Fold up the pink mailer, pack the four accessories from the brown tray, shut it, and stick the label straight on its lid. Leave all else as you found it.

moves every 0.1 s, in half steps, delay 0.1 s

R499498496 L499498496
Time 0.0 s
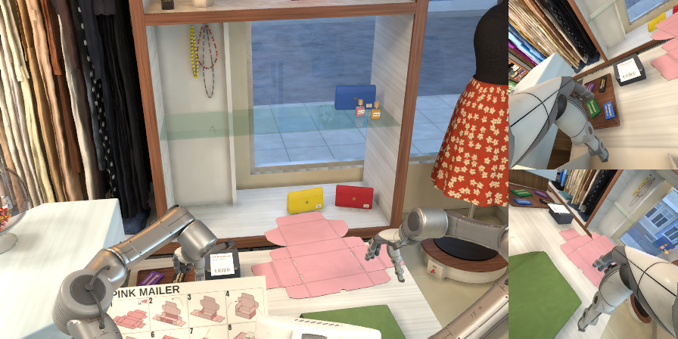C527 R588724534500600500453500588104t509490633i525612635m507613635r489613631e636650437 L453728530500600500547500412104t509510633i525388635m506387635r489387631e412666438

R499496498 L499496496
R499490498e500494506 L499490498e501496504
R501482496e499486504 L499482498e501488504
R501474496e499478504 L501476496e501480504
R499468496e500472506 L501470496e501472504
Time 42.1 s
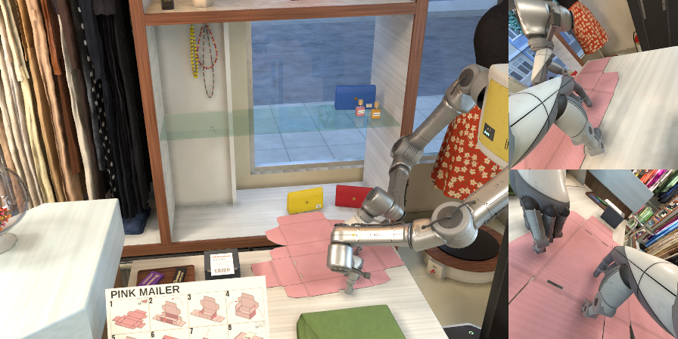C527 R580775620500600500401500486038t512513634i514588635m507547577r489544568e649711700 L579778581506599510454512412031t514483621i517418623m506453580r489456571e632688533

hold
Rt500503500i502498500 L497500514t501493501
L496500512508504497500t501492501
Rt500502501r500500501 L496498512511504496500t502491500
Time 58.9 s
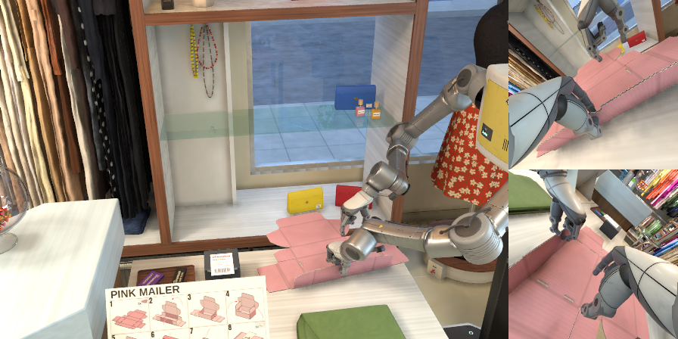C527 R587755630500600500405500468043t512511634i516592635m507547580r489544571e649703717 L568768589495599512537513408000t518461621i521447622m507452567r489453560e638683510

R530472542501474497500 L561502516502472499500t501483493
R528476537499472498500 L561502516501470502500t501483493
R524480532500472500500 L559502515501470502500t501483493e591580510
R520484525500474500500 L557502518501470502500t501483493e588574521
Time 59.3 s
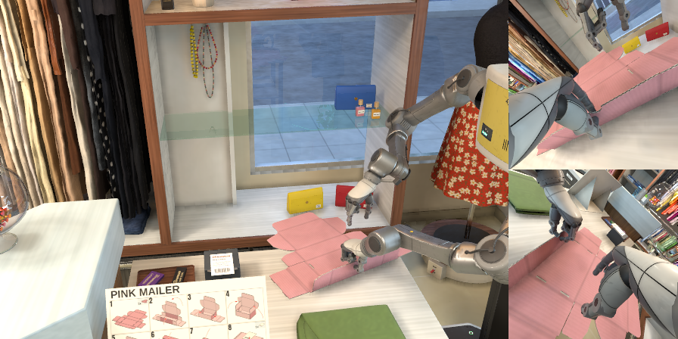C527 R593749639500600500414500450043t512511634i516592635m507547580r489544571e651692731 L581768593493599511556513418000t518461621i520447622m507452567r489453560e654696505

R513490519499474498500 L554502521501468502500t501483493e589572534
R509494514499474498500 L552502521500468500500t501483493
R508498510500474500500 L551502524498470501500t501483493
R504502505500474500500 L551502528499470503500t501484494
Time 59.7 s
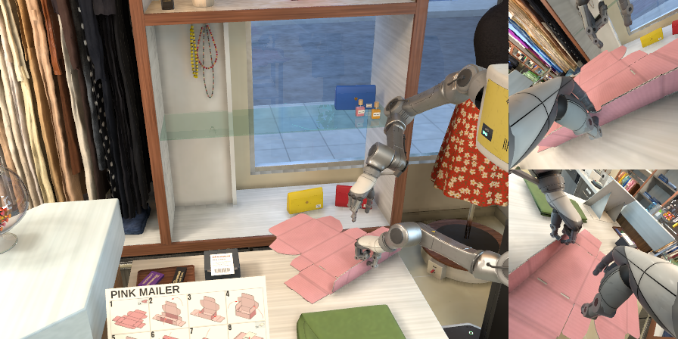C527 R595747643500600500426500433043t512511634i516592635m507547580r489544571e650683739 L592768597490599510573514433000t518461621i520447622m507452567r489453560e673711510

R503504501499474498500e471460508 L549502531498470501500t501484494
R502504499499474498500 L549502531498470501500t501484494
R501504497500472500500 L548502532500470500500t501483494
R501504497500472500500 L546502532500470500500t501484494
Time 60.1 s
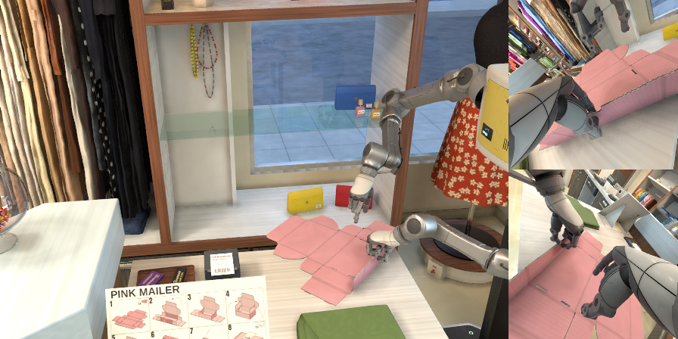C527 R595748643500600501441500419043t512511634i516592635m507547580r489544571e646675741 L602768604488599507586514451000t518461621i520447622m507452567r489453560e690722524

R501504497499474498500 L546502532498468501500t501484494e561524574
R502504499499474498500 L543502531498468501500t501484494e545514560
R501506497500474500500 L541502532498470501500t501484494e537510557
R501506496500474500500 L539502533500470500500t501484494e542508563
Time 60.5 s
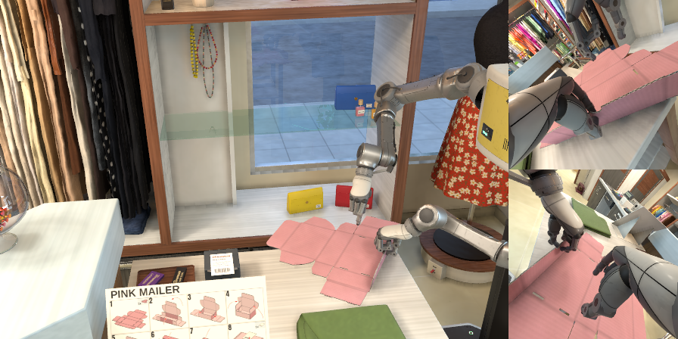C527 R595750643500600500459500409043t512511634i516592635m507547580r489544571e640668741 L611768610486599504595514471000t518461621i520447622m507452567r489453560e703727538

R503504497499474498500 L539502531500470500500t501484494
R504502499500474500500 L537502527498470501500t501483494
R502504499500474500500 L533502526497470499500t501483494
R501504497499474498500 L530502523499470498500t501483494
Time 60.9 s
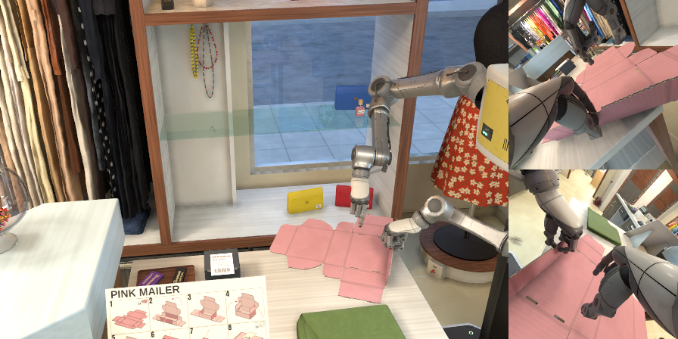C527 R596751643500600500478500402043t512511634i516592635m507547580r489544571e632660739 L619768617486599501599514493000t518461622i520447622m507452567r489453560e713728552

R501504496500474500500 L526502520500470500500t501483493e518496551
R501504496502474499500 L523502517500470500500t501483493e500496536
R502504495502474499500 L523502515499470498500t501483493e487496528
R502504495502474499500 L521502518499470498500t501483493e482496528
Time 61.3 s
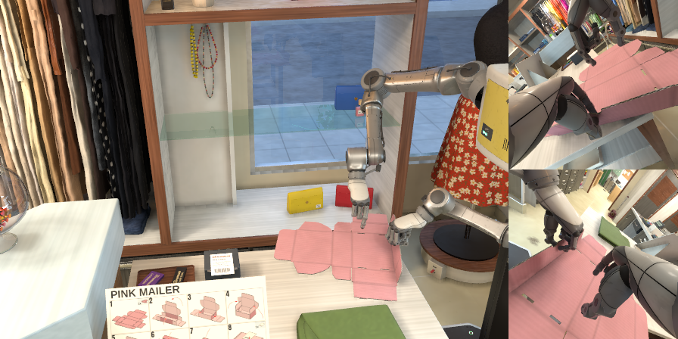C527 R595753643500600500498500400043t512511634i516592635m507547580r489544571e623651733 L624768621486599498598514515000t518461622i520447623m507452567r489453560e718727562

R502502499502480499500 L517502513498476501500t501483493e485498523
Lt501483493
L505502502499496498500t501483493
Lt501483493
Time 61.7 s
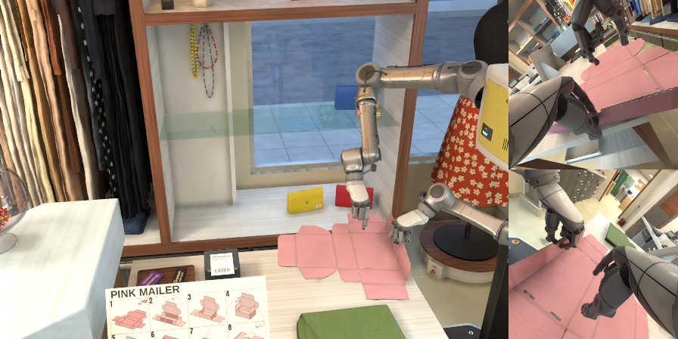C527 R595753643500600500509500400043t512511634i516592635m507547580r489544571e615643727 L626768623486599496595515528000t518461622i520447623m507452567r489453560e716727566

R503498497500498500500 Lt501483493
Lt501483493
Lt501483493
Lt501483493
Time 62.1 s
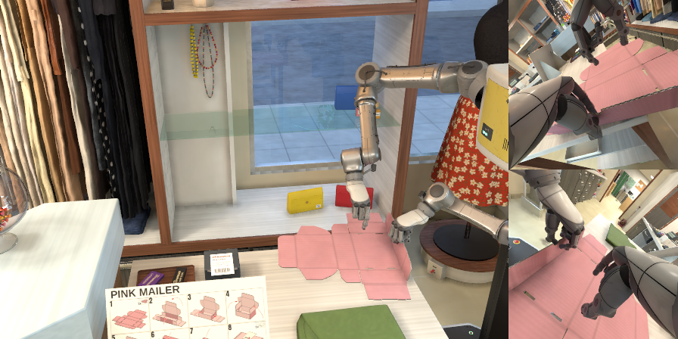C527 R595753643500600500510500401043t512511634i516592635m507547580r489544571e615643726 L626768624486599496595514528000t518461622i520447622m507452567r489453560e715727567

Lt501483493
Lt501483493
R505498496 Lt501483493i503517488
Lt501483493
Lt501483493
R503500497 Lt501483493
Lt501483493
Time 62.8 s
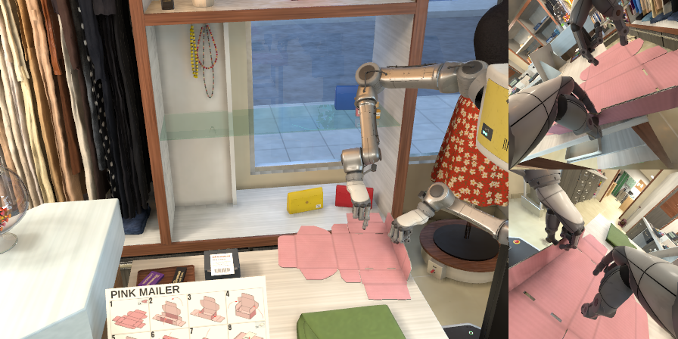C527 R595753643500600500510500401043t512511634i516592635m507547580r489544571e615643726 L626768624486599496595514528000t518461622i521447622m507452567r489453560e715727567

R503500497i500499500 Lt501483493
R503508490 L502502495500492500500t501483493e492500503
R504516482t500508500i501491500m500500499r500500499 L503502490500486500500t502483493e487500505
R505520479t500499500i500499500m500500501r500499500 L502502489499482498500t502483493e486500507
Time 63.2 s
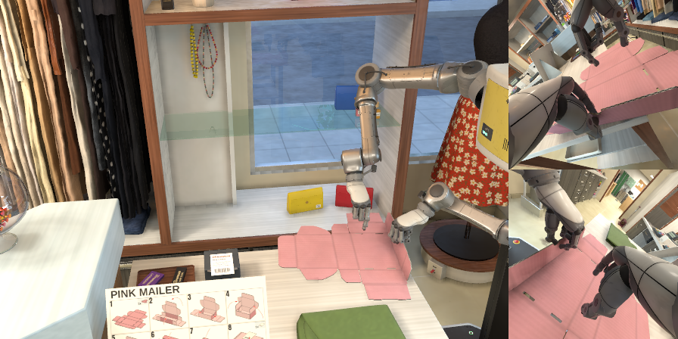C527 R595754642500600500510500401042t512510634i516591635m507547580r489544571e615644726 L626768624486599496594514530000t518461622i521447622m507452567r489453560e715727567

R505520479t500499500i500499500r500499500 L500502489499482498500t502483493e484500510
R505520479500498500500t500499500i500502500m500500501r500500501 L502502487500482500500t502483493e486500507
R505522479 L504502482500482500500t502483493e487500500
R503520480 L503502473500484500500t502482493e481502488
